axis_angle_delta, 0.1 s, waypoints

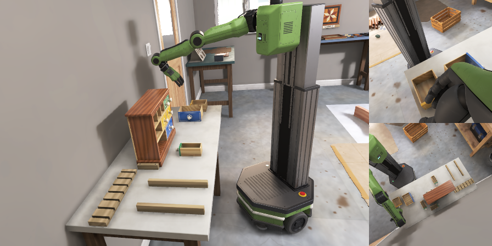R 479 -429 209, -47 -49 -73, -33 87 -37, 25, tips 15 27 125, 21 67 126, 4 66 126, -12 67 122. Base. Camera 964 1157 663, -26 -87 -42, -93 34 -11

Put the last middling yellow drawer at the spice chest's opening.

position: -0.6 1.3 -2.0; rotation: 0.57 0.27 0.78 6.4; gripper: 2.5; thumb: 0.0 0.0 0.0; index: 0.0 0.0 0.0; middle: 0.0 0.0 0.0
base: 0.0 0.0 0.0
